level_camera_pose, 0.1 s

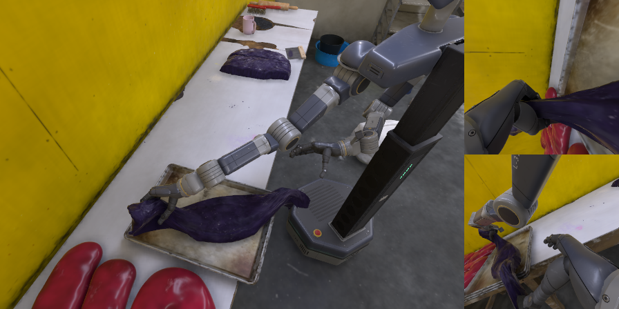R 269 751 592, -66 42 -62, -70 -6 71, 96, tips 16 -20 118, 21 114 120, 4 114 121, -13 115 117, -28 112 97. L -246 739 381, -42 67 -61, 86 9 -50, 11, tips 12 -23 125, 21 -47 124, 1 -52 128, -13 -61 122, -27 -79 109. Camera 872, 0 76 65, 100 1 0
R567688398434542438430494571096t500500500i500500500m500500500r500500500l500500500 L438685345458567439586509450011t500500500i500500500m500500500r500500500l500500500

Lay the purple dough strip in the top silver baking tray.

Rt500499500 L441689346456566439586511450000t507456483i498515492m504514491r501506498l500504500
